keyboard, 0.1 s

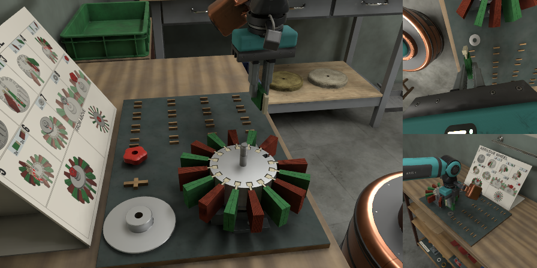R 112 316 610, 0 100 1, -98 0 -20, 13. Camera 441, -1 57 82, 100 1 0

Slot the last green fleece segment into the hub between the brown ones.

> d4 s19 e10 x13
